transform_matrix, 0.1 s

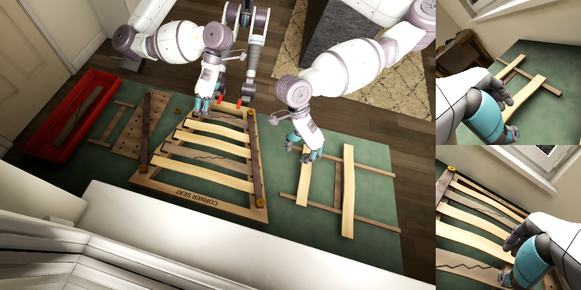R 630 -47 122, 1 -1 -100, 97 -24 1, 39, tips 21 28 153, 33 88 155, 9 88 155. L 749 317 110, 1 -1 -100, -40 -92 1, 42, tips 21 -27 153, 34 -89 154, 8 -90 155. Base. Camera 1154 88 789, -47 -7 -88, -21 98 3
right matrix: 0.240 0.971 0.010 0.630 0.971 -0.240 -0.014 -0.047 -0.011 0.013 -1.000 0.122; gripper: 0.039; thumb: 0.021 0.028 0.153; index: 0.033 0.088 0.155; middle: 0.009 0.088 0.155
left matrix: 0.916 -0.401 0.010 0.749 -0.401 -0.916 -0.011 0.317 0.013 0.006 -1.000 0.110; gripper: 0.042; thumb: 0.021 -0.027 0.153; index: 0.034 -0.089 0.154; middle: 0.008 -0.090 0.155
base: 0.000 0.000 0.000

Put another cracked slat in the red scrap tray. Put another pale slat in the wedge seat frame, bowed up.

right matrix: 0.117 0.993 0.004 0.621 0.993 -0.117 -0.002 0.004 -0.001 0.004 -1.000 0.115; gripper: 0.040
left matrix: 0.969 -0.246 0.007 0.749 -0.246 -0.969 -0.001 0.351 0.008 -0.001 -1.000 0.109; thumb: 0.022 -0.027 0.153
